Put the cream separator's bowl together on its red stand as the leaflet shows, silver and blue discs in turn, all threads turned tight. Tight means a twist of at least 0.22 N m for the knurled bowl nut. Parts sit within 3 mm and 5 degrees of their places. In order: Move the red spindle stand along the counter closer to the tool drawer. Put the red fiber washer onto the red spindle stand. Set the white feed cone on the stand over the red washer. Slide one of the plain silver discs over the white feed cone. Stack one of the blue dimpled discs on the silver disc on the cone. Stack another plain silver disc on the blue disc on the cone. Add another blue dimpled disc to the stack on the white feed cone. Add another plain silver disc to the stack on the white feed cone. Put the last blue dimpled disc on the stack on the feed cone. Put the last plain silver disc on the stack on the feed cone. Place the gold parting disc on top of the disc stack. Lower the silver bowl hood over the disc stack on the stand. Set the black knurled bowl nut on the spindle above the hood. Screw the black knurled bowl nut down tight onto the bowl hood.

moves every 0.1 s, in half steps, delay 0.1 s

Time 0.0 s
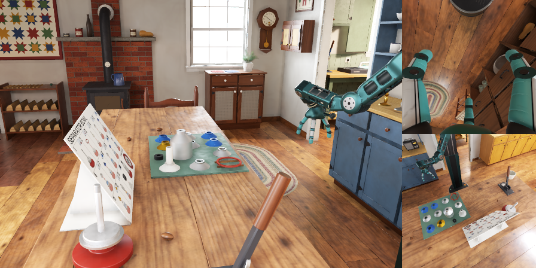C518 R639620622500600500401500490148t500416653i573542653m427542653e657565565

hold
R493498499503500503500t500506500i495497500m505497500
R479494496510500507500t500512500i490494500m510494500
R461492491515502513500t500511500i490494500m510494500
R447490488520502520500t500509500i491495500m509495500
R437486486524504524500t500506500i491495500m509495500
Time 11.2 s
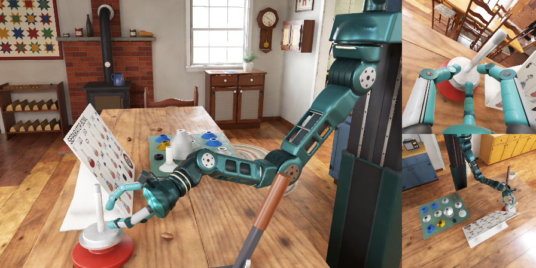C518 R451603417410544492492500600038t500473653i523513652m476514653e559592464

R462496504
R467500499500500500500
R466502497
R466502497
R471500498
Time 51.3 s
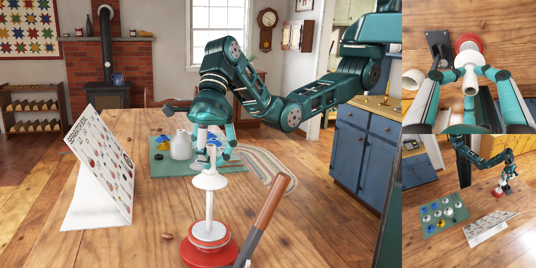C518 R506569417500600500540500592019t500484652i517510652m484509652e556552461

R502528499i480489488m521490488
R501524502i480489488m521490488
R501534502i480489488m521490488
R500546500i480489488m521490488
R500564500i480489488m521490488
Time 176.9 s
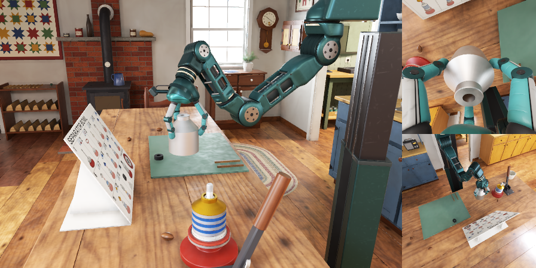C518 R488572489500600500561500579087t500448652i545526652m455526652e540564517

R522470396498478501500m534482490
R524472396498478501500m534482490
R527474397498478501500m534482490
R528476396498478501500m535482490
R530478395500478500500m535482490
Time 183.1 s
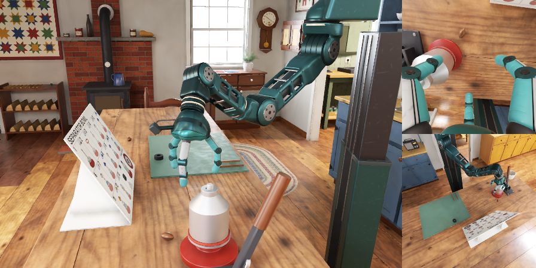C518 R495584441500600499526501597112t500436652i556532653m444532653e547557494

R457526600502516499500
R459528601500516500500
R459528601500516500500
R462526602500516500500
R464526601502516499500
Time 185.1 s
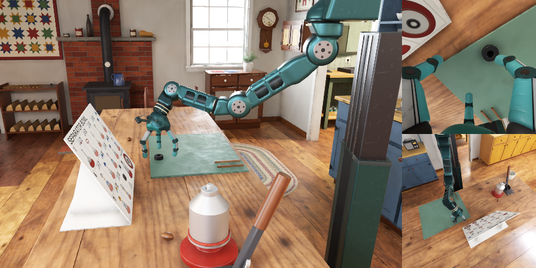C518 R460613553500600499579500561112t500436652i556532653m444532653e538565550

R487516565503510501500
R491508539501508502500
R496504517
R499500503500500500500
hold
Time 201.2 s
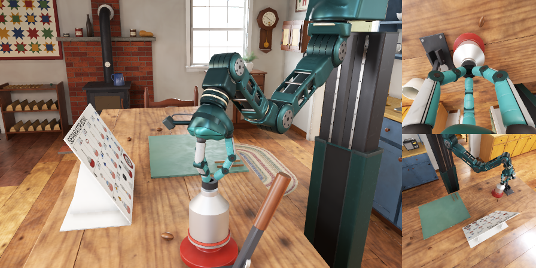C518 R506576418500600500551500586015t500484652i514508653m486508652e553556471

hold
R503498501500492500500
R500500500500458500500
R498500501500420500500i500500499
R498500501500400500500
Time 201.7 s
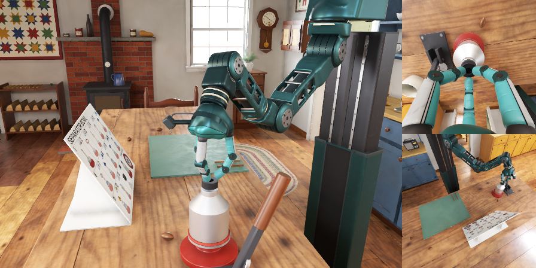C518 R506575418500600500547500588016t500483652i514508653m486508652e552555472

R498500501500396500500
R498500501499396498500
R500498500499398498500
R499498498497406499500
R499500498498416501500
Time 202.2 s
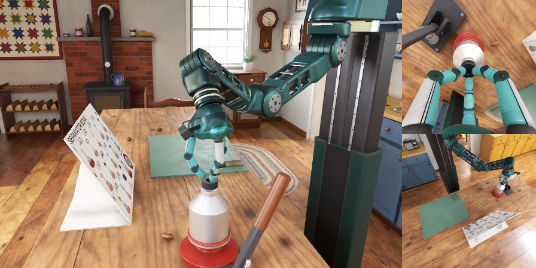C518 R506575418500600501452499588016t500483652i514508652m486508652e544543472

R500502500500434500500
R502510499500464500500
R500514500500500500500
R500512500500542500500
R498510501500572500500
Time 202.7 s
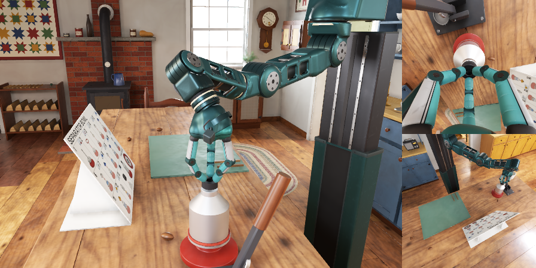C518 R506576417500600500417500556016t500484652i514508652m486508652e541530470

R498510501500592500500
R499510498502602499500t500500501i500500501
R501510497500606500500
R499510498500606500500
R500510500500608500500
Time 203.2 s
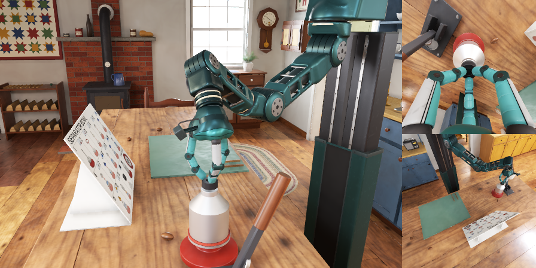C518 R506576418500600500483500599015t500485652i514508652m486508652e547549473

R500510500500606500500t500498501
R499504498500574500500
R499496498500530500500
R498494501500474500500
R498494501500428500500t500499500
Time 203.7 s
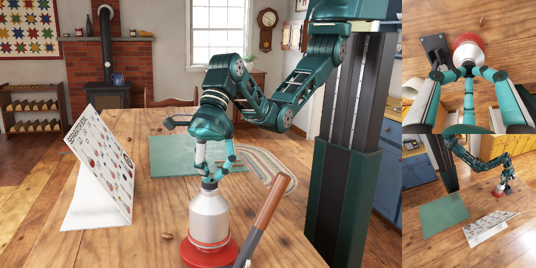C518 R506576418500600500550500586016t500484653i514508653m486508652e553556471

R498496501500402500500
R500498500498396501500t500501499
R500500500497396499500
R500500500499398498500
R497498499500404500500
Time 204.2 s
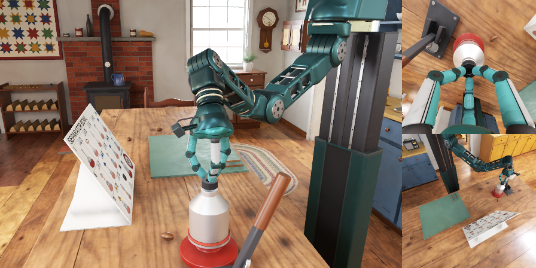C518 R506575418500600500472500596016t500484652i514508653m486508652e546548473

R499498498500414500500
R500502500499428498500
R502510499499458498500
R500514500500494500500
R500512500501534502500
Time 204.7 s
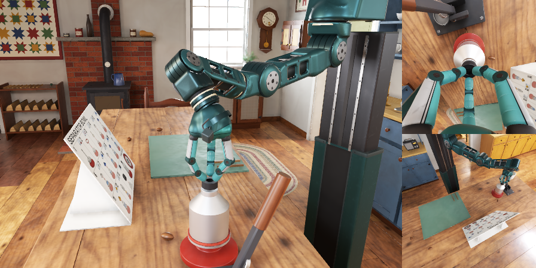C518 R506576418500600500418500557016t500484652i514508653m486508652e541529470

R501510502500566500500
R501510502500588500500
R500510500501600497500
R501510502501606497500i501501500
R501510502500608500500t500499501
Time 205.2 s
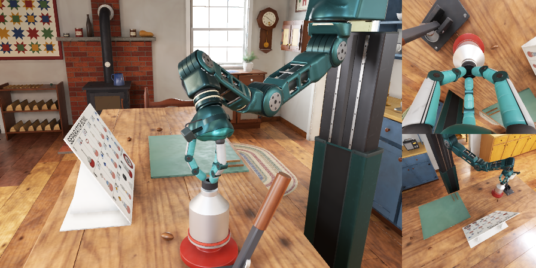C518 R506576418500600500462500592015t500484652i513508652m486508652e545546473

R500510500500608500500
R500510500500606500500i502501501
R500504500500580500500
R500496500500540500500t500498501
R498494501
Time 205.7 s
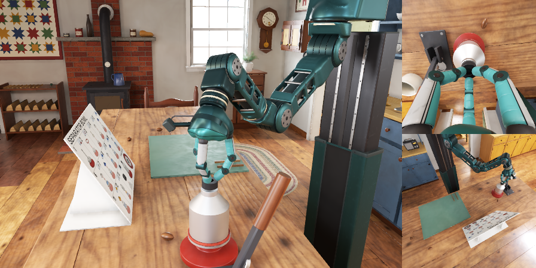C518 R506576418500600500547500589015t500484652i514508652m486508652e553556472

R498494501
Rt500501500i499500500
hold
hold
hold
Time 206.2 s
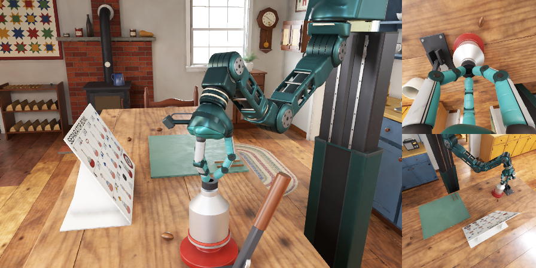C518 R506575418500600500551500586016t500484653i515508653m486508652e553556471

R499500498500458500500
R498500501500416500500
R496498502500398500500
R498500501500396500500
R500500500499396498500
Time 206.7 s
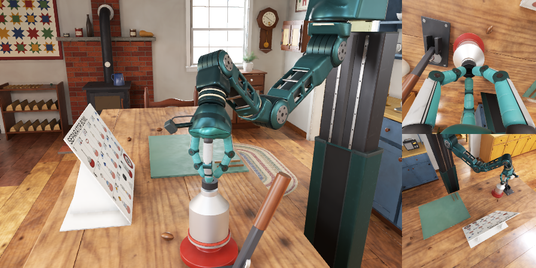C518 R506575418500600501506499600016t500484653i514508653m486508652e549552473

R500500500497398499500
R499498498497406499500
R499498498500416500500
R500502500500434500500
R501510502500464500500
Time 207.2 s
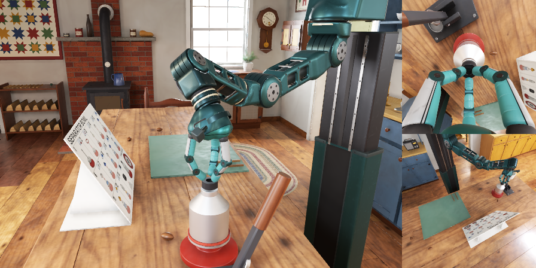C518 R506575418500600500432500574016t500484653i514508653m486508652e542535471

R501516502500502500500
R500512500500542500500
R498512501500572500500t500499500
R498512501502590499500
R498510501502602499500
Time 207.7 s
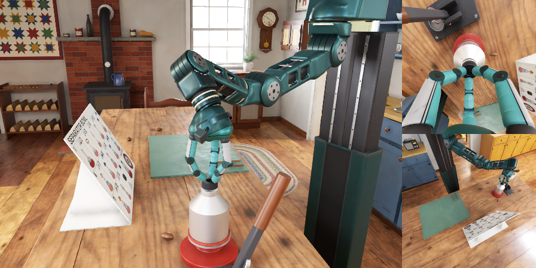C518 R506576418499600499435500576015t500485652i514508653m486508652e543539471

R500510500500606500500t500499500
R500510500500608500500
R500510500500608500500t500498500
R499510498500604500500
R499502498498572501500i502501501
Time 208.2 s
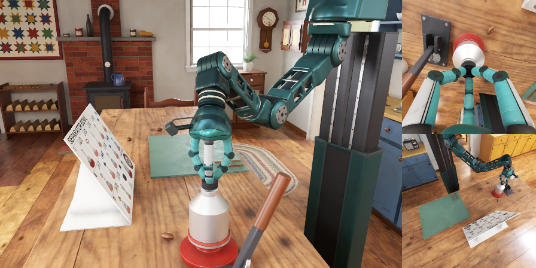C518 R506576418500600500512500599015t500484652i513508652m486508652e550554473

R499494498t500499501
R497492499500476500500t500500501
R498494501500428500500t500501500
R499498503500402500500
R500498500500396500500i500500499
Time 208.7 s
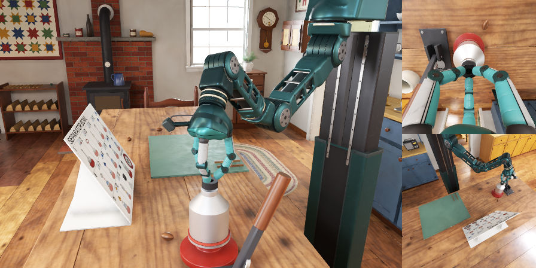C518 R506575418500600500528500596017t500483653i515508653m486508652e551554472

R499498498500396500500
R499500498497398499500
R500500500497406499500
R500500500499416498500
R498500501500428500500
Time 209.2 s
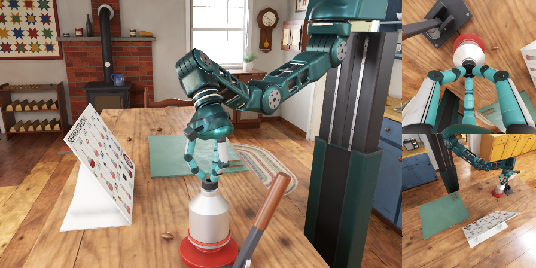C518 R506575418500600500441500581016t500483652i514508652m486508652e543541472

R500508500500456500500
R502516499500492500500
R500512500500536500500
R500510500500568500500
R499510498500588500500t500502499i497498499m503498499
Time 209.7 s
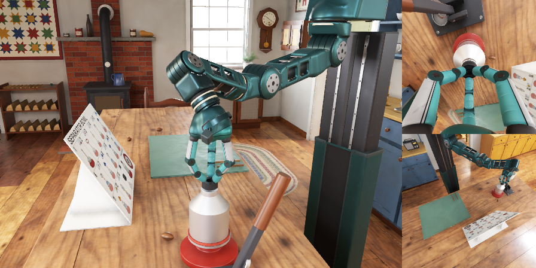C518 R506576418500600500423500564016t500484652i514508652m486508652e542533470

R499510498500600500500t500505498i493496497m507496497
R499510498500606500500t500506498i493496496m508496496
R499508498500608500500i495497497
R500506500500606500500t500494503i505503503m494503503
R500504500500606500500t500492504
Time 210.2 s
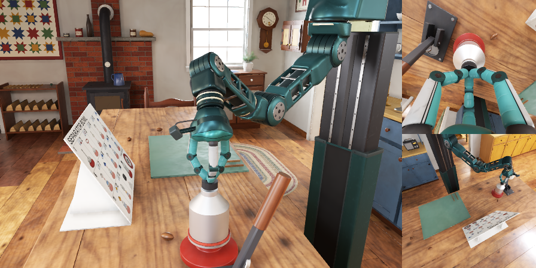C518 R506577418500600500499500600001t500490649i508505649m493504649e549552473

R498500501500580500500t500490504
R497494499501542502500t500491504i504502502m495503502
R497492499
R499494498m499500500
Rt500503499
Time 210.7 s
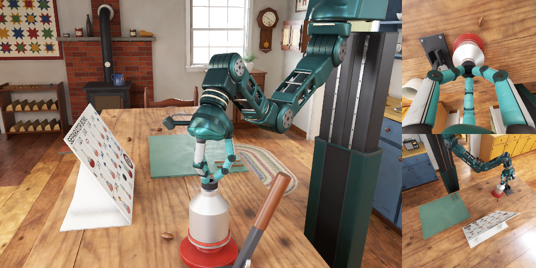C518 R506576418500600500551500586018t500481654i514508652m486508652e553556471

hold
Rt500504498
hold
R499500498500490500500
R500500500500454500500
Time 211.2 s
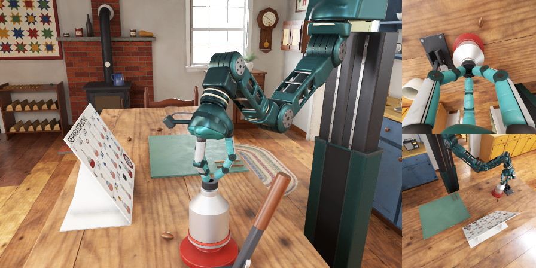C518 R506575418500600500552500586017t500484652i514508652m485508652e553555471

R498500501499416498500
R499500503499400498500
R498500501499396498500
R498500501497396499500
R499498498497398499500
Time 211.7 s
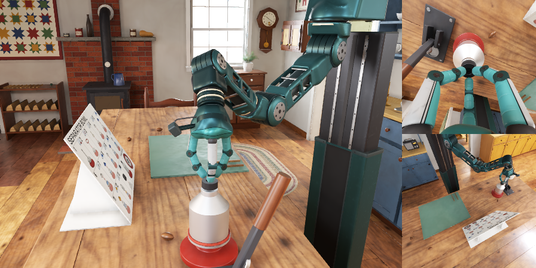C518 R506575418500600501485499599016t500484652i514508653m485508652e547549473

R499498498500408500500
R500498500500418500500
R500504500500436500500
R500512500499466498500
R500514500500506500500
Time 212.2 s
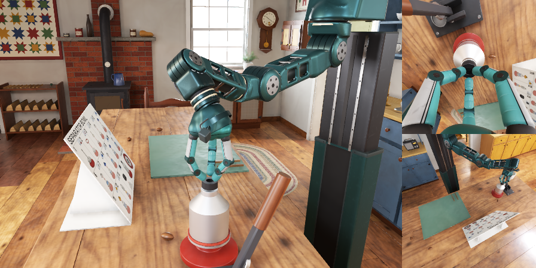C518 R506575418500600500422500563016t500484652i514508653m485508652e541531470

R500510500500546500500
R501510502500574500500
R500510500500592500500
R500510500502602499500t500499501
R500510500499606498500
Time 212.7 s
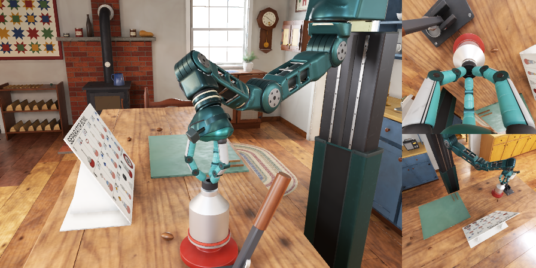C518 R506576418499600500450500586015t500484652i514508652m486508652e544543472

R500510500500608500500m500500501
R500510500500608500500
R500508500500602500500m499500501
R500502500500570500500
R499494498500526500500
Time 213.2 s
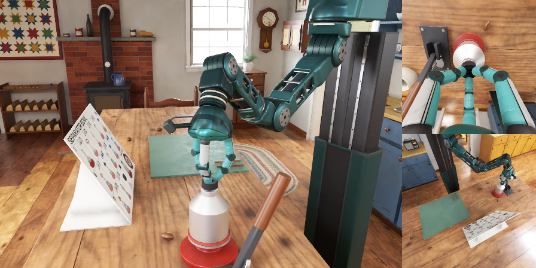C518 R506576418500600500539500592015t500484652i514508652m487508652e552556472

R497492499500470500500t500498501
R498494501500424500500t500499500
R499498503500402500500t500500499
R501498502498396501500t500501499
R500500500498396501500
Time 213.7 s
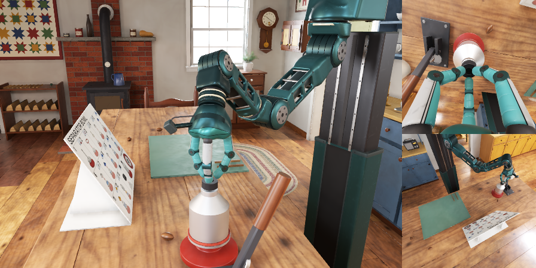C518 R506575418500600501508499600017t500483653i514508653m486508653e549552473

R499500498500396500500
R497500499499406498500
R499498498499416498500
R500502500500432500500
R500508500500460500500
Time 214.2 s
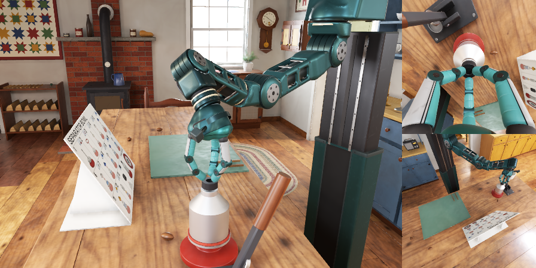C518 R506575418500600500428500570016t500484652i514508653m486508653e542535471

R500516500500496500500
R500512500500538500500
R500510500500570500500
R500510500500590500500
R500510500500600500500
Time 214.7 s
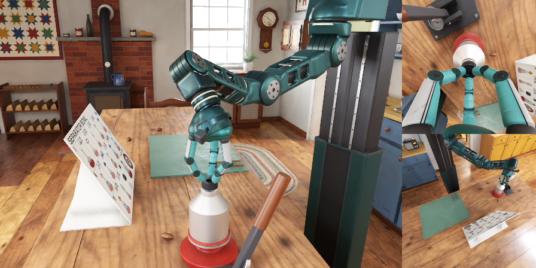C518 R506576418499600500434500575015t500484652i514508652m487508652e543538471

R502510499499606498500m499501500
R501510497499608498500
R501510497500608500500t500500501
R502510499500606500500
R502502499500578500500t500499501m499501501
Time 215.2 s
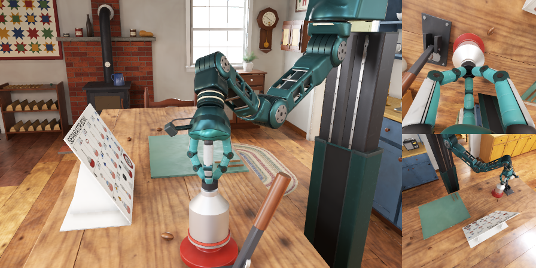C518 R506576418500600500510500600015t500484652i514508652m486508652e550554473

R502494499500536500500
R500492500
Rm501500500
hold
hold
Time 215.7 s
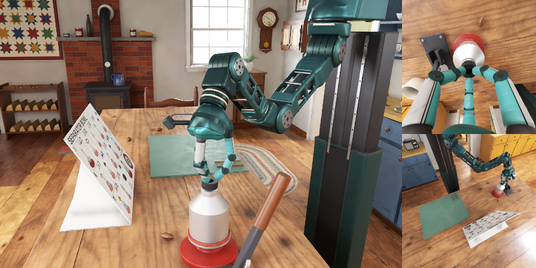C518 R506575418500600500551500586017t500484653i514508653m485509653e553556471

R500500500500460500500
R499500498500416500500
R496500500500396500500
R498500501500396500500
R498500501499396498500
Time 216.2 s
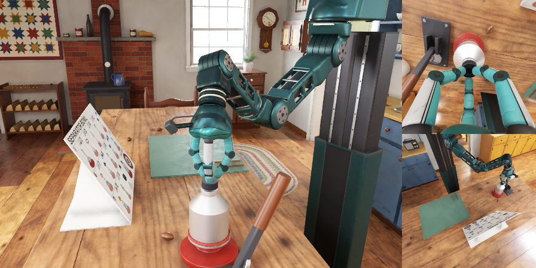C518 R506575417500600501506499600016t500484653i514508653m486508653e549552473

R500498500497398499500
R500498500497408499500
R500498500500416500500
R500502500500434500500
R502510499499464498500
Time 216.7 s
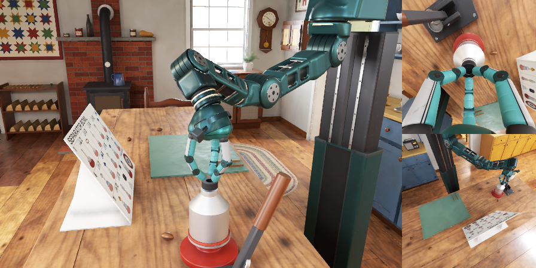C518 R506575418500600500427500568016t500484653i514508653m486508653e542535471

R500516500500502500500
R498510501500542500500
R498510501500572500500
R497512499502592499500
R497510499502602499500
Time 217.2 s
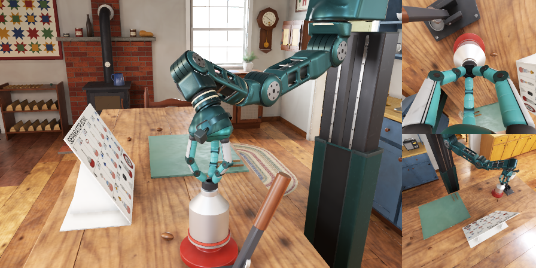C518 R506576418500600499429500571016t500484653i514508652m486508652e543539472

R497510499500606500500
R498510501500606500500
R498510501500608500500i499500500
R498510501500606500500
R497504499501574502500m499501500
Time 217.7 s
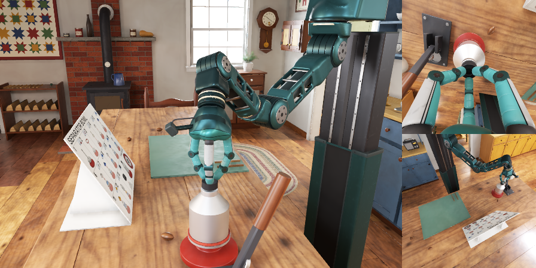C518 R506576418500600500511500599015t500484652i514508652m486508652e550554473

R497494499501530502500
R498492501500474500500t500499500
R498494501500428500500
R499498503500404500500i501500500
R500498500500396500500m501500500
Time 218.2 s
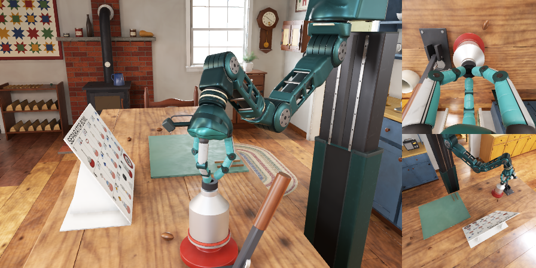C518 R506576418500600500528500596016t500483653i514508652m485508652e551554472

R500500500500396500500t500501500
R499500498499396498500
R499500498499404498500
R499498498497414499500
R500500500498430501500
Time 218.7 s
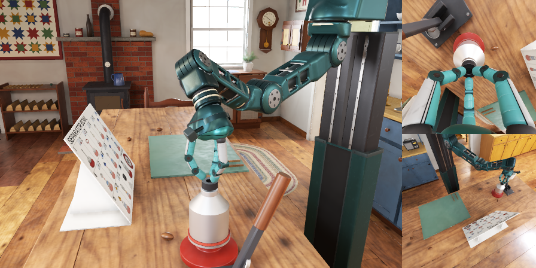C518 R506576418500600501447499585016t500484652i514508652m486508652e543540472

R501508502500458500500
R500516500500492500500
R500512500500534500500
R498510501500568500500t500499500
R497510499500588500500
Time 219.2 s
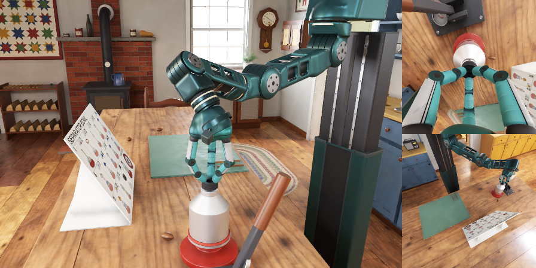C518 R506576418500600500423500564015t500485652i514508652m486508652e542533470

R497510499500600500500
R501510497500606500500m499501501
R501510497500608500500
R501510497500608500500t500498501
R501510497500606500500i501501501m498501501
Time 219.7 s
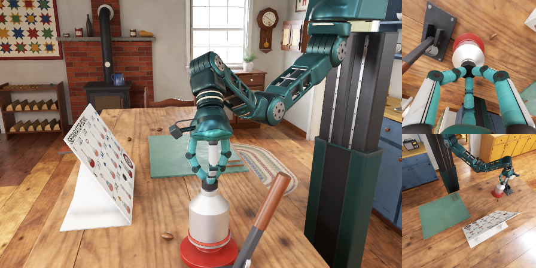C518 R506577418500600500489500599014t500484652i514508652m487508652e548552473

R501504497500580500500
R499496498500540500500
R499492498t500498501m498501501
Rt500499501m500500501
Rt500501500m501500500
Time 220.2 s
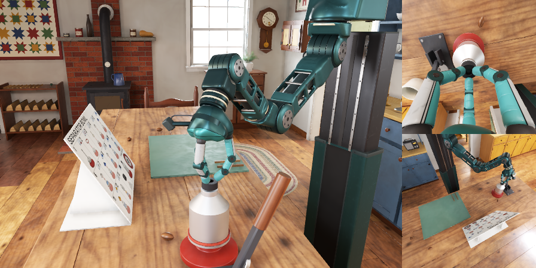C518 R506576418500600500551499586017t500483653i514508653m485508653e553556471

hold
hold
R500500500500474500500
R498500501500434500500
R496500502500406500500
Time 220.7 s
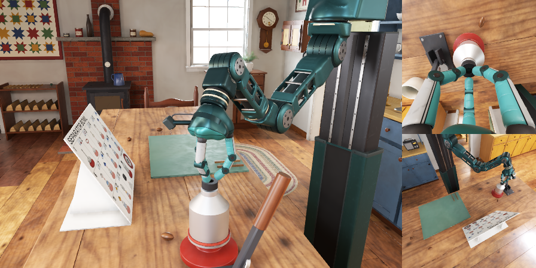C518 R506575418500600500550500587017t500483653i515508653m486508653e553555471

R498500501499396498500
R498500501499396498500
R500498500497396499500i499500500
R499498498497404499500
R499500498500412500500
